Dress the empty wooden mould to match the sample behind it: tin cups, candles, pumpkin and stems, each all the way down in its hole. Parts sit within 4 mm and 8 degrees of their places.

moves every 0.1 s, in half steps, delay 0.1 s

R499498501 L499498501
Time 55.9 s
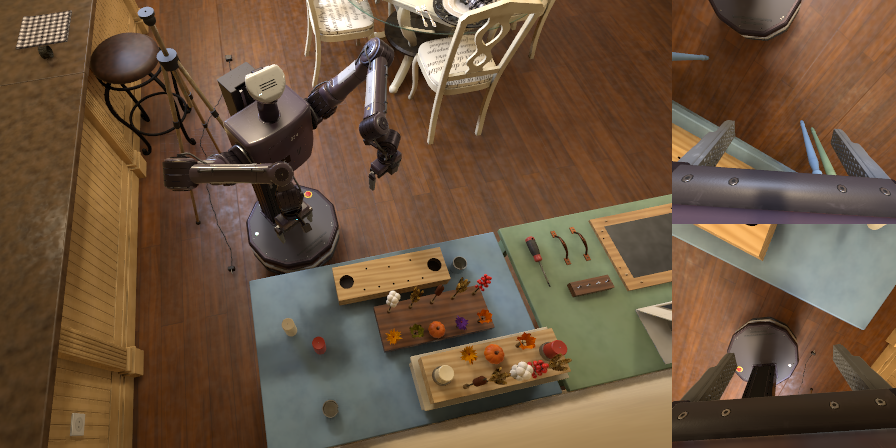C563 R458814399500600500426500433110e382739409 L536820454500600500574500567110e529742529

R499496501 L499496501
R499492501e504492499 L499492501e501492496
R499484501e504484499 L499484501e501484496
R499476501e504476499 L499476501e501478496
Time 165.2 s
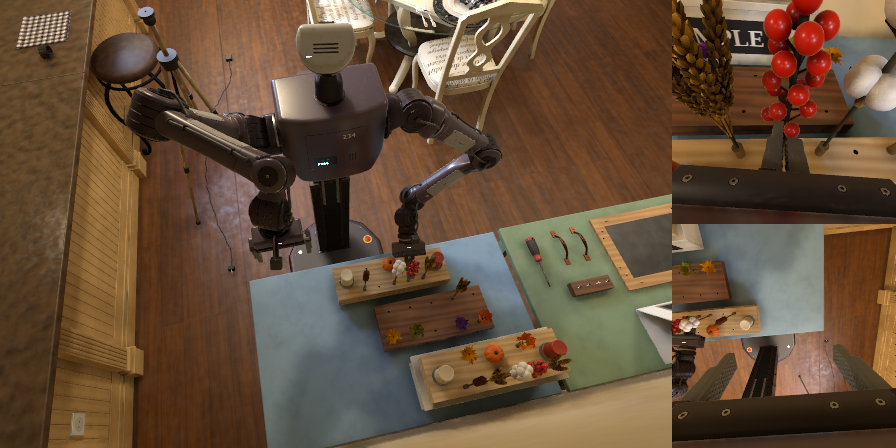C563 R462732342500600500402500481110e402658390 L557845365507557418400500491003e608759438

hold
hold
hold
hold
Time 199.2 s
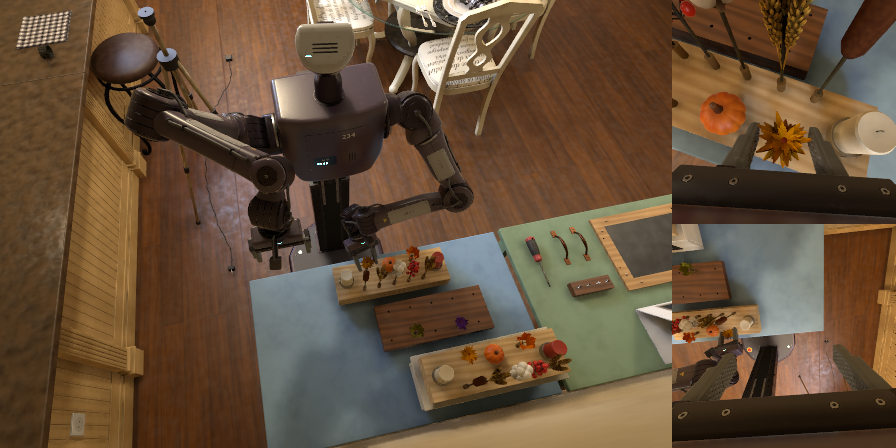C563 R462732342500600500402500481110e402657389 L520847377525582449410500457061e585770407

hold
hold
hold
L494484511
L490468521
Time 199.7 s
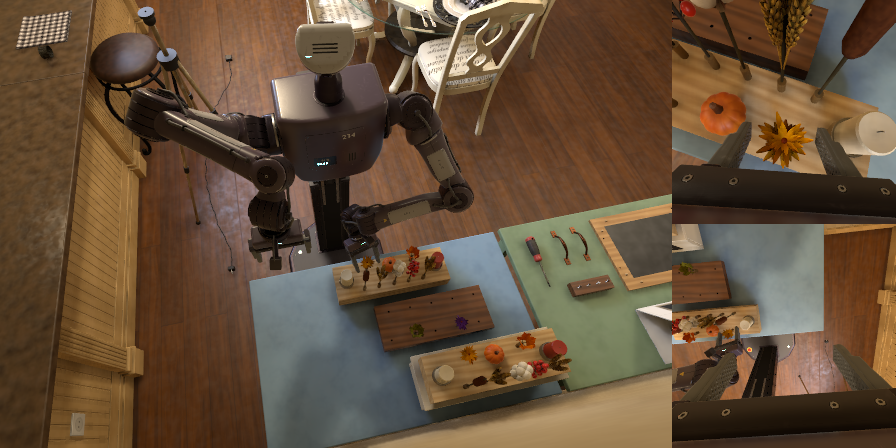C563 R462732342500600500402500481110e402657390 L520847377525582448410500457073e586771408

L487456530
L484448532499498501500
L483438522499494501500
L483426511500490500500
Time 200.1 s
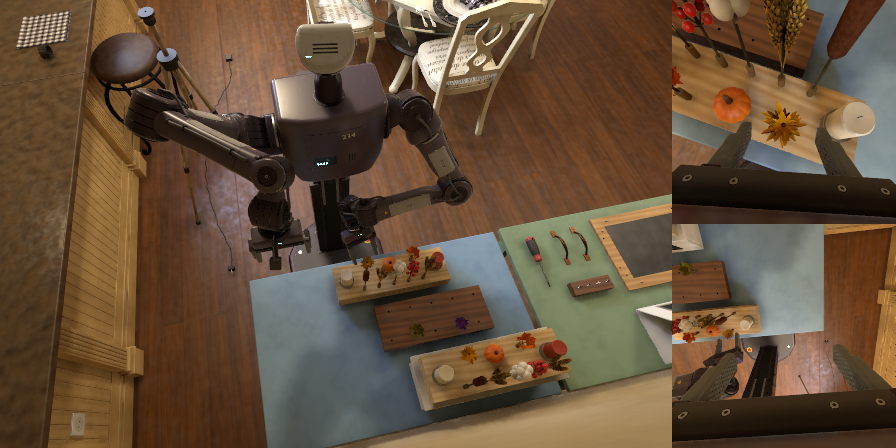C563 R462732342500600500402500481110e402657390 L516834384525582449411499455073e586776421

L487416501503484500500
L494406497504482501500
L503426497503486503500
L503466500
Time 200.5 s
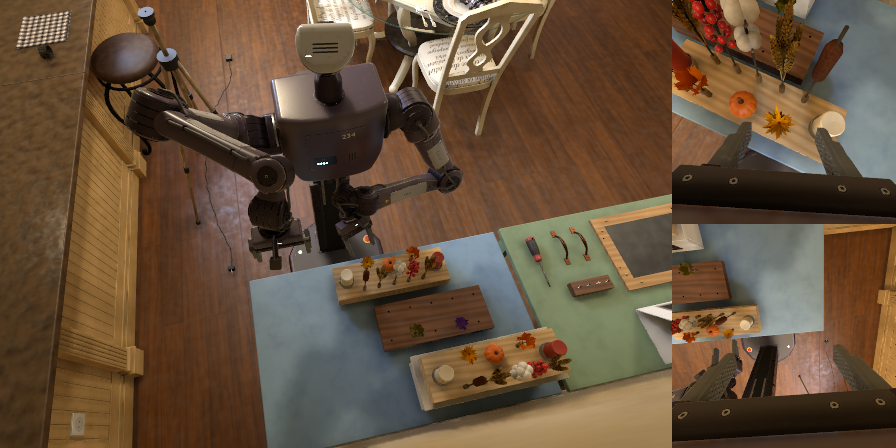C563 R462732342500600500402500481110e402657389 L515818383530584454416500446073e581783435

hold
hold
L501498501
hold
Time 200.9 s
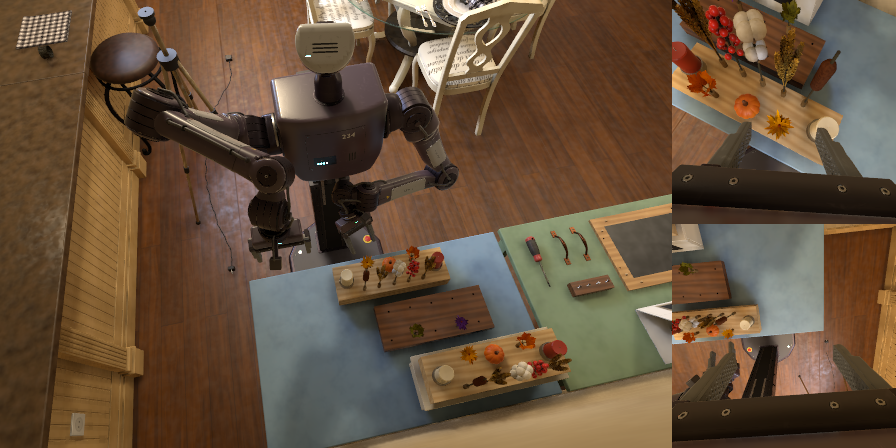C563 R462732342500600500402500481110e402657389 L515816383530584455417500444073e580783435

hold
hold
hold
hold
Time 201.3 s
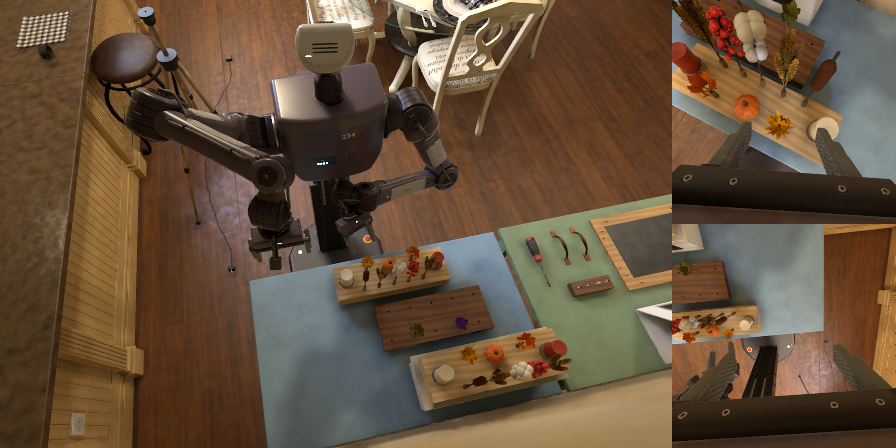C563 R462732342500600500402500481110e402657389 L515815383530584455417500444073e580783435

hold
hold
hold
hold
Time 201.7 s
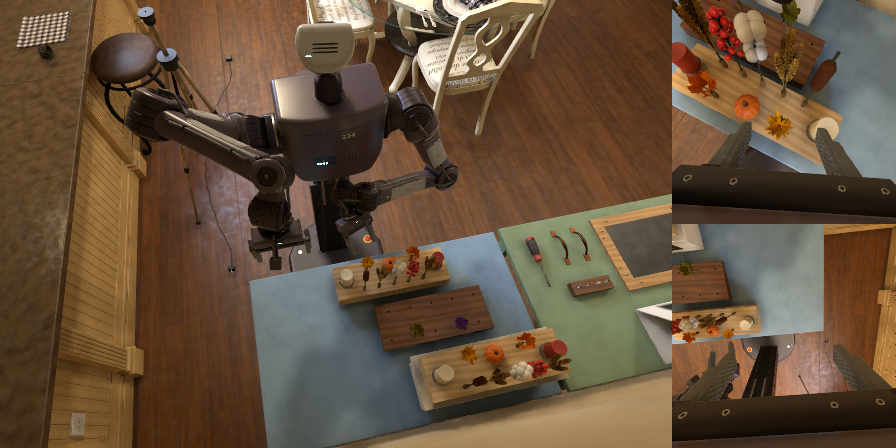C563 R462732342500600500402500481110e402657389 L515815383530584455417500444073e580783435

hold
hold
hold
hold
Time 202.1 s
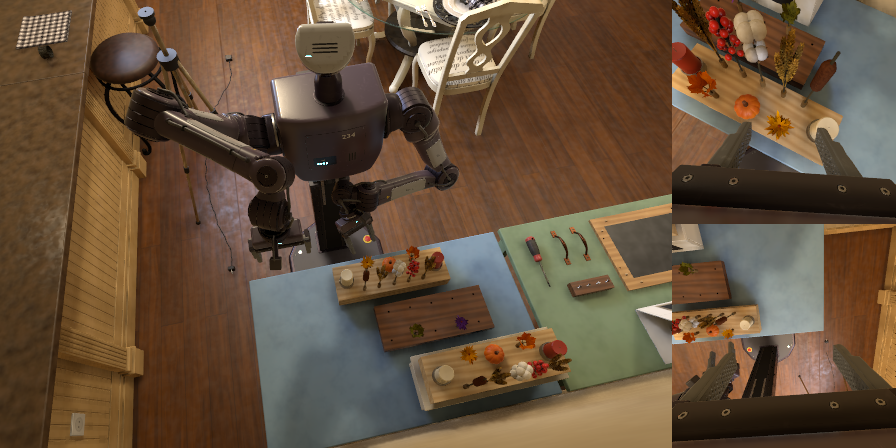C563 R462732342500600500402500481110e402657389 L515815383530584455417500444073e580783435

done
